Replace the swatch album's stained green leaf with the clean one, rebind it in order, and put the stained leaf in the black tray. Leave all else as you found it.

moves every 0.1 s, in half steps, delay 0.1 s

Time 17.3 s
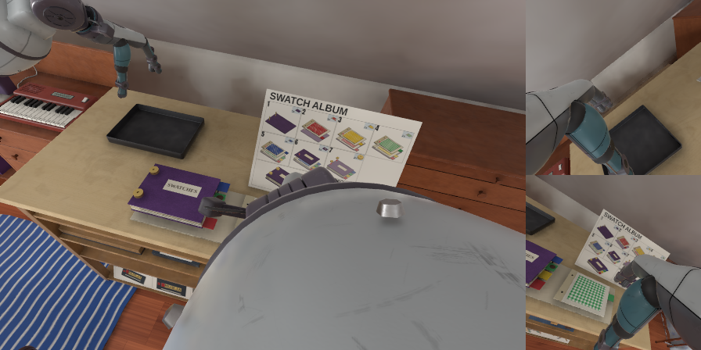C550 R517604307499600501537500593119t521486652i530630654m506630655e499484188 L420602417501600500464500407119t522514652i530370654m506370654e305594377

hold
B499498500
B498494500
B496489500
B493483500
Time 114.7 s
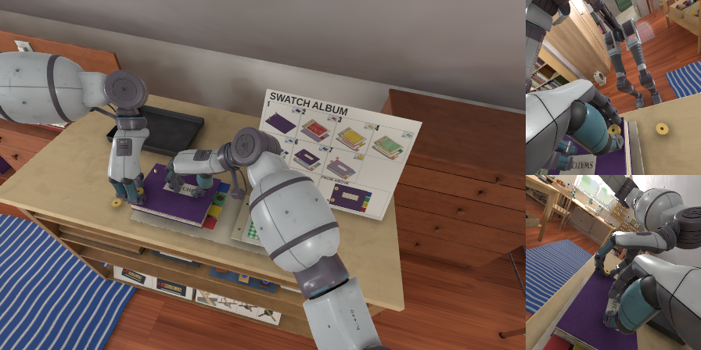C550 R458639352471596506407471522026t521535653i530581655m506582654e544614246 L427642350501600500493500600018t523463654i534424655m509424655e326574344

L500508500499502503500t500490497i499504498m500503498
Rt500496501 Lt500485496i499505498m500504498
Lm500505498
L500508500498482501500i499506499m500506498
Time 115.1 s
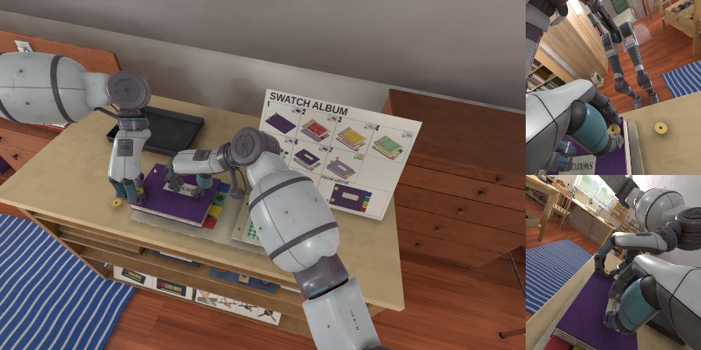C550 R458639352471596506407471522027t521534653i530581655m506582654e544614246 L427642350500600501494499600016t523461653i534425654m509425654e326574344

L500508500498440501500e446504484
L499506498499406498500e409500472
Rt500496501 L500506500501392497500
L500506500499394498500e399496459
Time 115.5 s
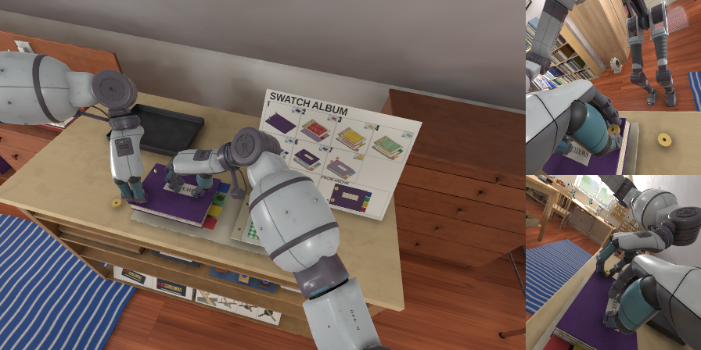C550 R458639352471596506407471522027t521534653i530581655m506582654e544614246 L427642350499600501447499585015t521461653i534427655m509425654e310574340

L500506500498406497500
L500506500500416496500e429480466
L500506500501422497500t503487496i499504498
L500506500501430497500
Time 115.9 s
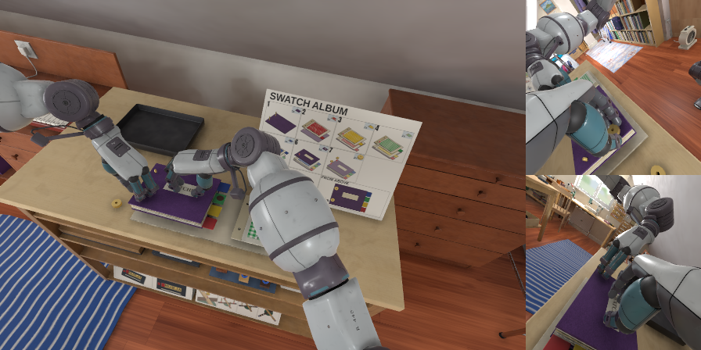C550 R458639352471596506407471522027t521534653i530581655m506582654e544614246 L427642350499600500405499532015t521461653i534427655m509425654e296569333

L500506500499436498500
L500504500500438500500
L500504500500436500500
L500504500500436500500
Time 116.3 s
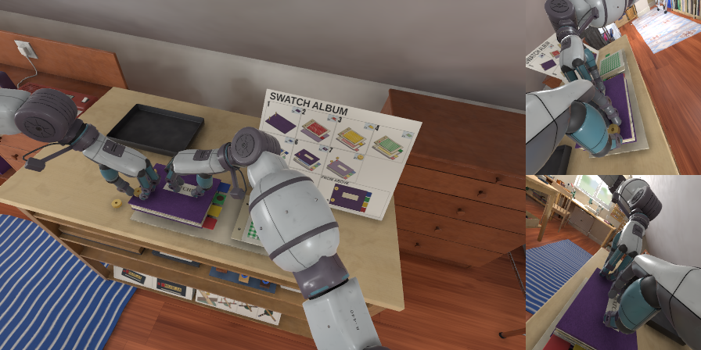C550 R458639352471596506407471522027t521535653i530581655m506582654e544614246 L427642350499600500401499484015t522461653i534426654m509425654e291568330

L500504500500438500500
L500504500502434499500
L500502500502426499500
L500502500500420500500
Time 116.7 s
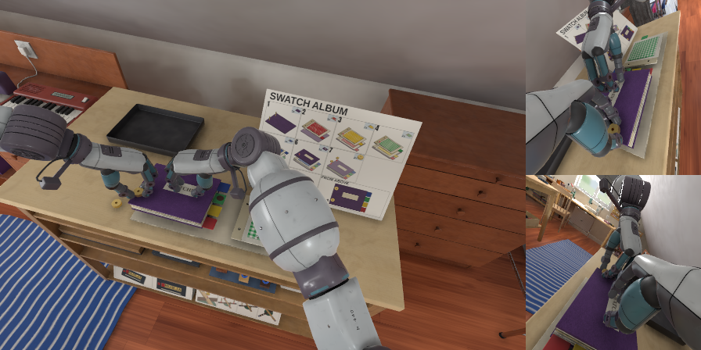C550 R458639352471596506407471522027t521535653i530581655m506582654e544614246 L427642349500600500420500440015t523460653i534425654m509425654e292572331

L500502500501412502500e561522533
L502502499501402502500
L503500501501394502500e607526547
L501500502500392504500
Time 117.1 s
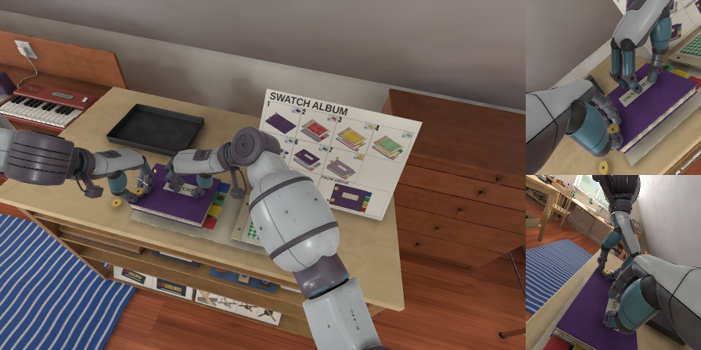C550 R458639352472596506407471522026t521535653i530581655m506582654e544614246 L427642349502600499477500403015t523460652i534425654m509425654e308578338

L500500500500400504500e615530537
L502498499500414504500
L502498499500424504500t500490498i499505499e589484525
L500498500500450504500t500496499i500502499m500502499e562450520
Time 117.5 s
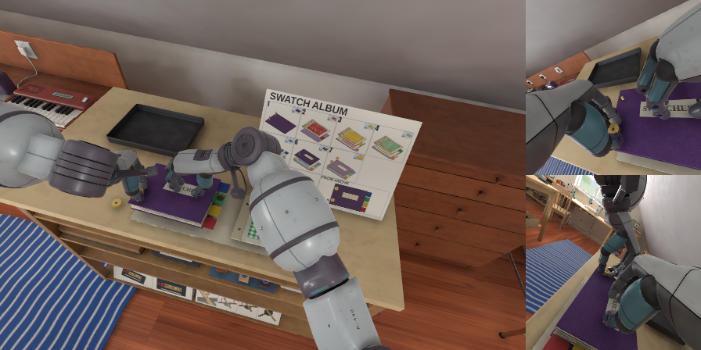C550 R458639352472596506407471522026t522535653i530581655m506582654e544614246 L427642349502600499545499411015t523460652i534425654m509425654e328581344

L500498500500484504500t500501500i500500499m500499500e528456511
L497498499499532503500i500499500e478462499
L498500501498578501500i500499500m500499500
L497502502500602500500t500501500i500499500m500499500e399464474
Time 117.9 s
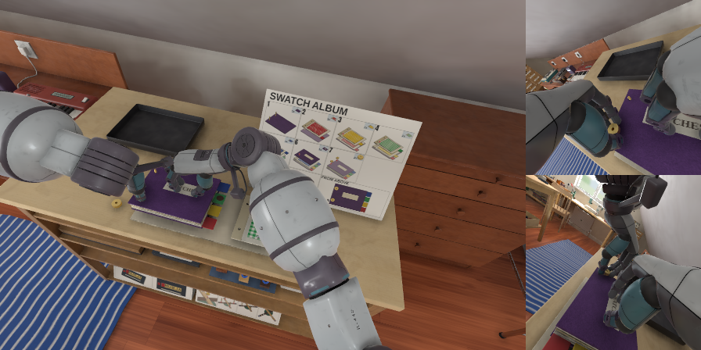C550 R458639352471596506407471522026t522535653i530581655m506582654e544614246 L427642349500600500541500409018t523462653i534423654m509424655e325572344

L498504501500608500500t500502500i500498500m500498500
L498504501499608498500t499505500i500494500m500493500e383476455
L498504501496604498500t498506500
L497504502498594497500t497507500i499495500m500496500e411482456
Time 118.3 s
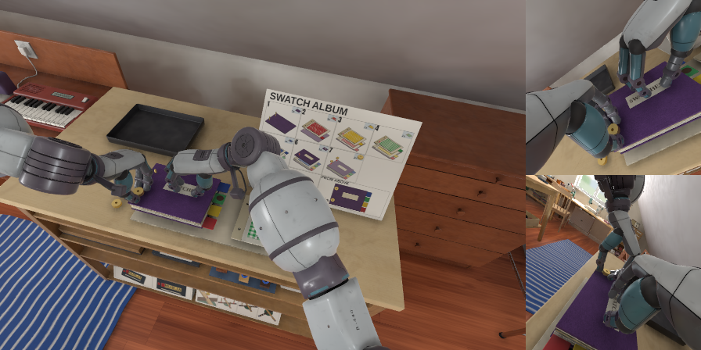C550 R458639352471596506407471522026t521535653i530581655m506582654e544614246 L427642349498600500462500407025t524465653i534420654m509419655e302566337

L497506502498584497500t498503501i499497501
L498506501496576498500t499499501i499497501
L498508501496568498500t500498500e473484484
L500508500496560498500i501499500e486478492
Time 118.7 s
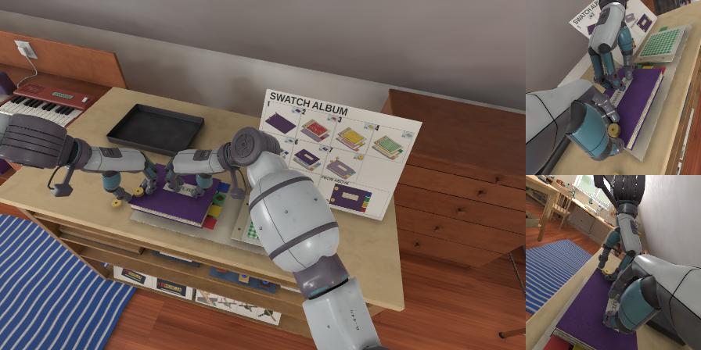C550 R458639352471596506407471522027t521535653i530581655m506582654e544614246 L427642350499600501415500447032t522469654i533416655m509417655e292561331

L498508501494556499500i501500500
L499508503496554500500
L499508503498554501500i501501500
L501508502497556502500
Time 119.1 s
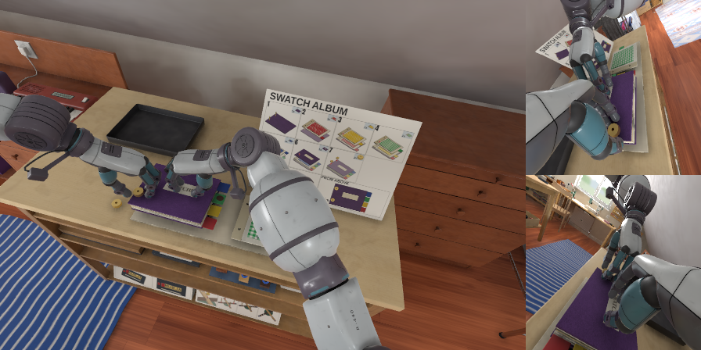C550 R458639352471596506407471522026t522535653i530581655m506582654e544614246 L427642350500600502400501492031t522467653i533415655m509417655e293559331

L500508500497556502500i501502500e515546509
L501508502497558502500e518572510
Rt499495500 L500510500497568502500e536586516
L500510500497580502500i500501500e551574522
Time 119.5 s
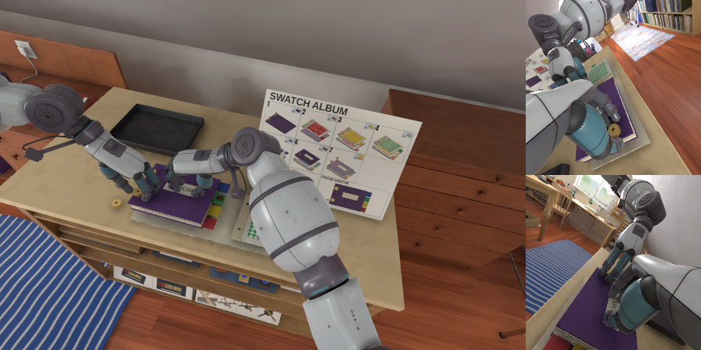C550 R458639352471596506407471522026t522535653i530581655m506582654e544614246 L427642350501600501405500530031t522467653i534417655m509417655e297572334

L498510501499590503500e574544532
L501510502499600503500e593520539
L501512502499608506500t499497500i500504500m500504500e608512541
Rt499495501 L501512502499610506500t499494500i500507500m500507500e613504538
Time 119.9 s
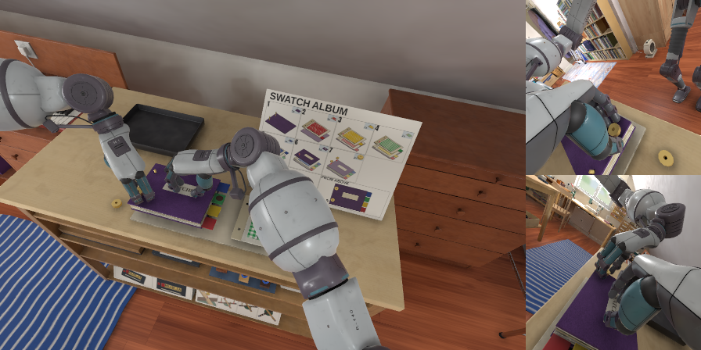C550 R458640352471596506407471522026t522535652i530581655m506582654e544614246 L427642350502600501447501585030t522467653i534417654m509417655e315578341

L499512503499584506500t500491500i500503500e587502526
Rt499495502 L501512502500540504500t499491500i500497500m500506500e546500514
L500512500500512504500t498497500m500501500
Lt497500499i500502500m500502499
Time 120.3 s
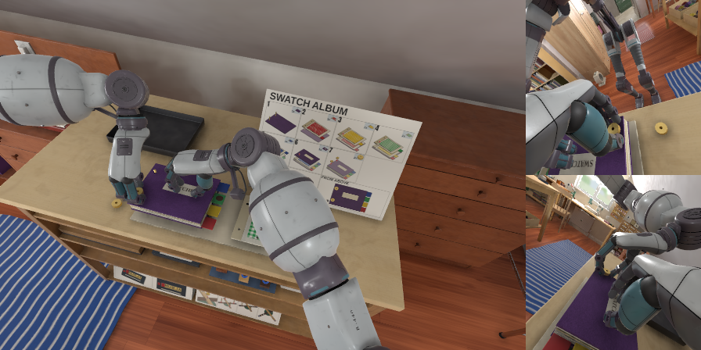C550 R458639351471596506407471522026t521535653i530581655m506582654e544614246 L427642350501600501493499600020t524461654i534419654m509423655e326577344

Lt498495498i499506499m500504498
Lt498490497i499509499m500506498
Lt500487496
Lt500488497i500504499m500506498
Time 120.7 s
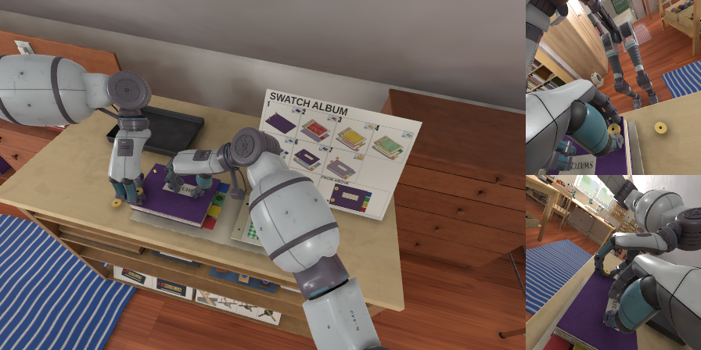C550 R458639351471596506407471522026t521535653i530581655m506582654e544614246 L427642350500600501494499600017t523461653i533423654m509424654e326577344

L500510500498476501500t500488497m500507498
L500510500500432500500e436508481
Rt499494501 L500510500499400498500e405502469
L499510498499390498500e396500461
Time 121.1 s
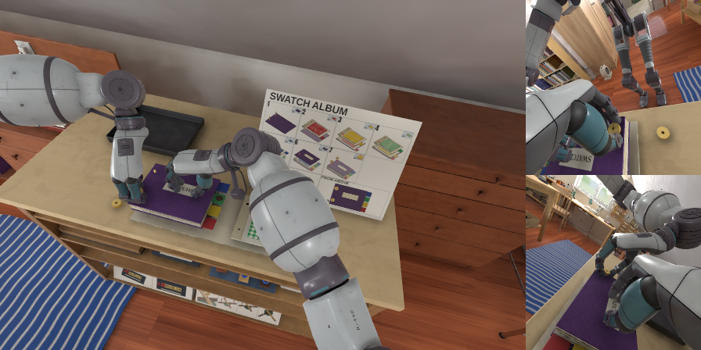C550 R458639352471596506407471522026t522535653i530581655m506582654e544614246 L427642350499600501461499592015t522460653i534424654m509425654e315577341

L500508500499396498500e402496460
L500508500498406497500t503487496m499505498e415492461
L502508499500414496500e432484467
L502506499501424497500t503488497i499502500
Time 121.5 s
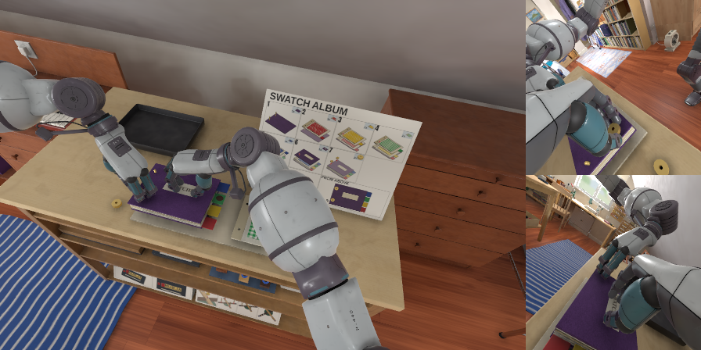C550 R458639352471596506407471522027t521535653i530581655m506582654e544614246 L427642350499600500409499541015t522460653i534425654m509426654e297574334

L503506501499432498500
L504506500499436498500
Rt499495500 L504506500502436499500e477504486
L503506501502436499500m500503499
